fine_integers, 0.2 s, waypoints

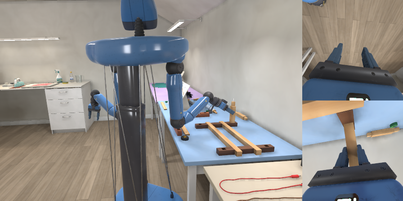R 443 -532 935, 43 -70 -57, 85 53 0, 29. L 119 549 854, 2 22 -98, -44 88 18, 60. Base. Camera -1076 -640 1371, 86 45 -23, 45 -89 -3
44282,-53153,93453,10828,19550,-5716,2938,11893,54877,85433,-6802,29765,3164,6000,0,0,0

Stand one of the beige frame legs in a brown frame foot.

44295,-53162,93042,10882,19649,-5676,27,11942,54801,85470,-6801,29769,3175,6000,-6,5,-1
